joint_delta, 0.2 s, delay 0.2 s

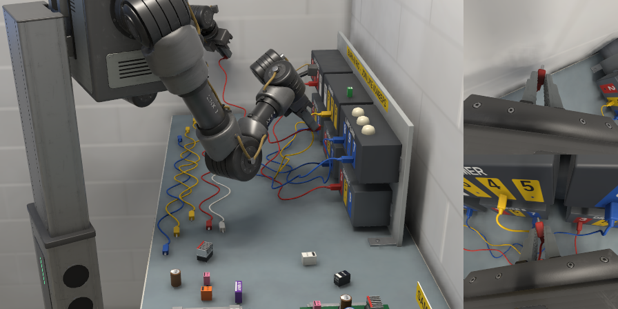R joints 22 -2 -22 107 -62 -101 88, 544 -81 184, 59 -5 -80, -10 -100 -1, 13. L joints 18 13 16 106 16 -84 -4, 586 510 230, 61 33 -72, 48 -88 0, 13. Torso joints 931. Base. Camera -354 -1418 813, 41 82 -41, 89 -45 -2

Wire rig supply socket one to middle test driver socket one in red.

R539470433403547562572487 L578396592456392479354487
